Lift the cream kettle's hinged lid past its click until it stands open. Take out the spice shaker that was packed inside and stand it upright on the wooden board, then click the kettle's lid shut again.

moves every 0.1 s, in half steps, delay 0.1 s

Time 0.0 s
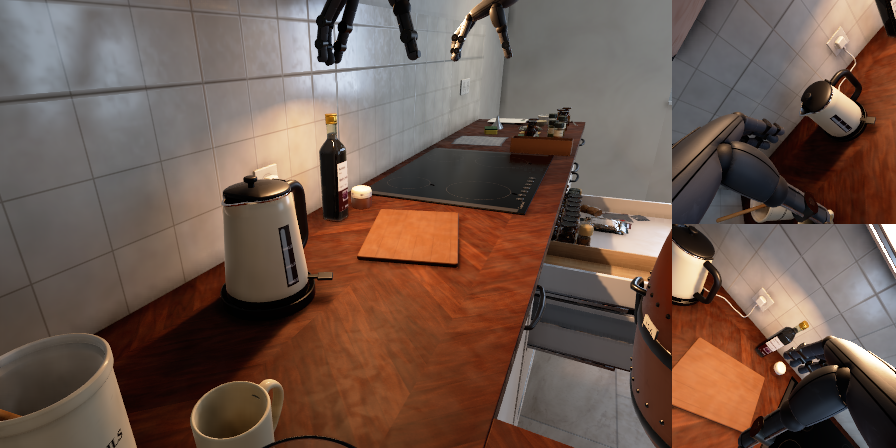C521 R568498470500600500415501552080t513490603i518589604m503590605r489590602e663438438 L509495381499600501586501448081t513510603i518411604m503411605r489410602e593441324

hold
Lm500501500
Li498500500m500516499r500509501
Li496500500m500537488r500536496
Li496500500m501546468r502553473
Lm502534464r502542457
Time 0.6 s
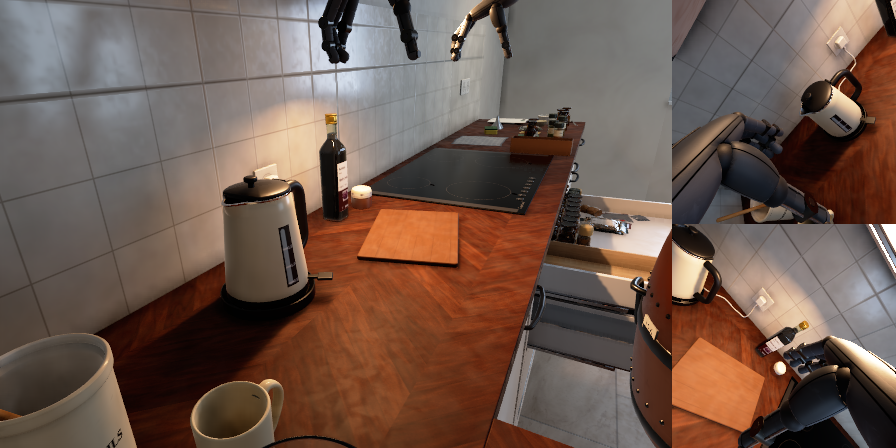C521 R568498470500600500415501552080t513490603i518589604m503590605r489590602e663438438 L509495381499600501586501448068t513510603i514411604m504449591r489448595e593441324

Lm501514474r502519463
hold
Lm500501494
Lr500499496
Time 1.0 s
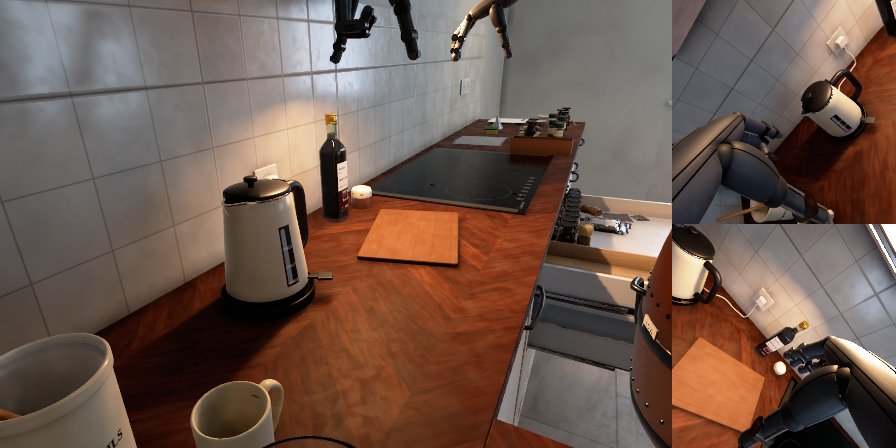C521 R568498470500600500415501552080t513490603i518589604m503590605r489590602e663438438 L509495381499600501586501448060t513511603i513412604m505463565r491467559e593441324

L499500504503500500500
L494504516508498499500
L485512540518494497500
L474520564529490496500
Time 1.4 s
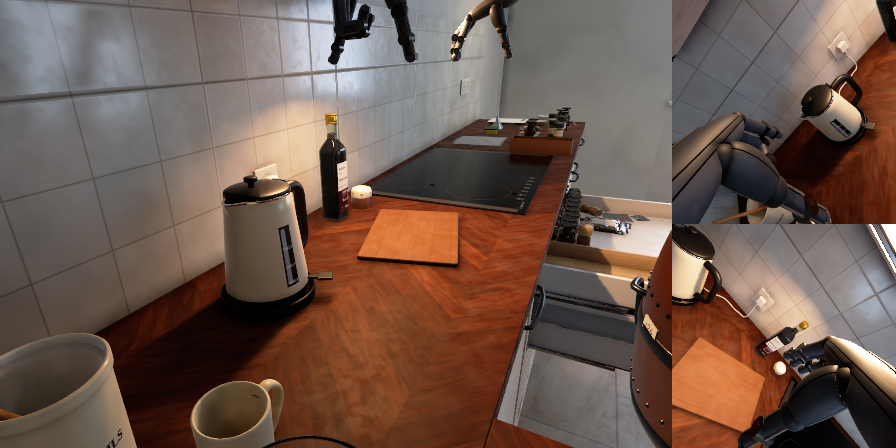C521 R568498470500600500415500552080t513490603i518589604m503590605r489590602e663438438 L507496385501600508587503450060t513511603i513412604m505464563r491466556e591442326

L463526583541486495500e460520537
L453530596549478494500e454526547
L442534600555470493500e448532553
L431540593559462491500e447540558
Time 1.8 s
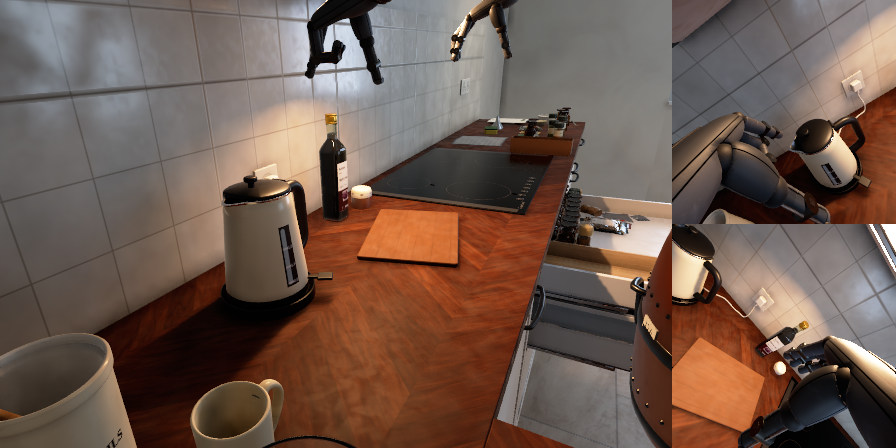C521 R568498470500600500415501552080t513490603i518589604m503590605r489590602e663438438 L497503407501591542594513468060t513511603i513412604m505464563r491466556e581448335

L423546582559454491500e446548562
L420554563553448492500
L422562542549444494500
L429570520542440496500e463558558
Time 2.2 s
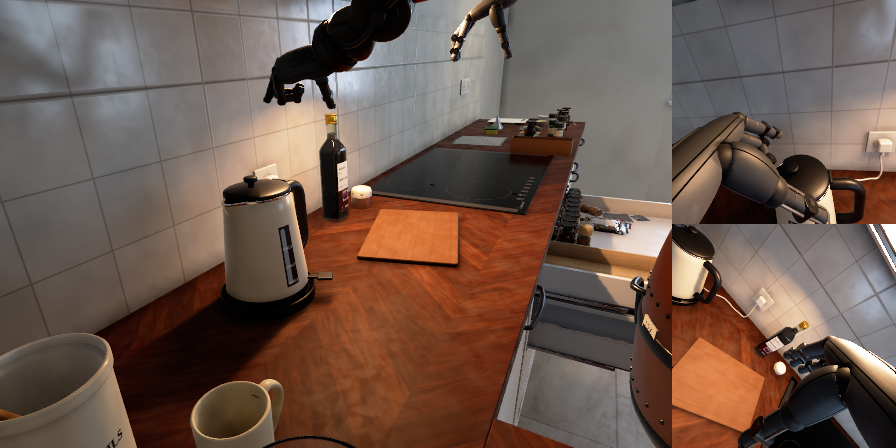C521 R568498470500600500415501552080t513490603i518589604m503590605r489590602e663438438 L479514422484567573599511511060t513511603i513412604m505464563r491466556e569459349

R501498498 L441572503534444497500
L454570490527448496500
L467562483518456497500
L479548485511466499500
